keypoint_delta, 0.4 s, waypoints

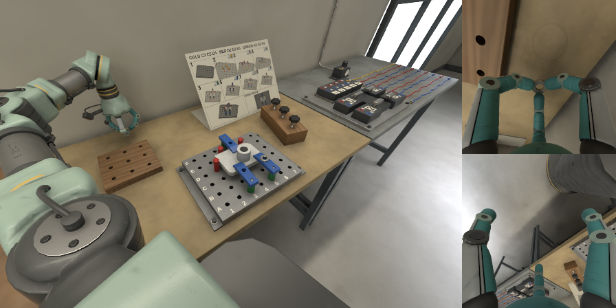R 391 183 98, 0 100 0, -75 0 66, 142, tips 0 -82 147, 71 41 147, -71 41 147. L -402 430 584, 0 100 0, -100 0 8, 20, tips 0 19 132, 15 -8 131, -16 -9 131. Base. Head 41 43. Camera 467, 0 68 73, 100 0 0

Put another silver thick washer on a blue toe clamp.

R500500500500500501500500501 L637471427516500503484500495t500489493i485508489m515509489 B500500500
